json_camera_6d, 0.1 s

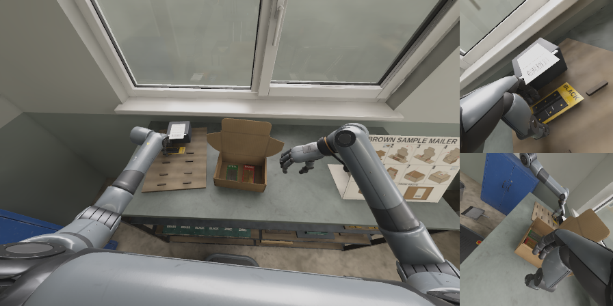R 250 67 601, 1 62 79, -98 -15 12, 44, tips 17 17 123, 26 77 125, 6 77 125, -15 77 121. L -344 -20 845, 4 66 75, 8 75 -66, 54, tips 17 -11 124, 27 -81 125, 6 -82 125, -16 -81 121. Base. Head 5 52. Camera 1544, 0 -62 -79
{"right": {"position": [0.250, 0.067, 0.601], "rotation": [-0.191, 0.773, -0.605, -0.982, -0.147, 0.122], "gripper": 0.044, "thumb": [0.017, 0.017, 0.123], "index": [0.026, 0.077, 0.125], "middle": [0.006, 0.077, 0.125], "ring": [-0.015, 0.077, 0.121]}, "left": {"position": [-0.344, -0.020, 0.845], "rotation": [0.996, -0.087, 0.021, 0.079, 0.746, -0.661], "gripper": 0.054, "thumb": [0.017, -0.011, 0.124], "index": [0.027, -0.081, 0.125], "middle": [0.006, -0.082, 0.125], "ring": [-0.016, -0.081, 0.121]}, "base": [0.000, 0.000, 0.000], "head": [0.089, 0.907]}

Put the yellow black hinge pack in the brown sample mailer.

{"right": {"position": [0.250, 0.066, 0.602], "rotation": [-0.191, 0.773, -0.605, -0.982, -0.147, 0.122], "gripper": 0.044, "thumb": [0.017, 0.016, 0.123], "index": [0.026, 0.077, 0.124], "middle": [0.006, 0.077, 0.124], "ring": [-0.016, 0.077, 0.121]}, "left": {"position": [-0.344, -0.019, 0.846], "rotation": [0.996, -0.086, 0.019, 0.076, 0.741, -0.667], "gripper": 0.047, "thumb": [0.017, -0.015, 0.124], "index": [0.027, -0.081, 0.124], "middle": [0.006, -0.077, 0.125], "ring": [-0.016, -0.076, 0.121]}, "base": [0.000, 0.000, 0.000], "head": [0.089, 0.907]}
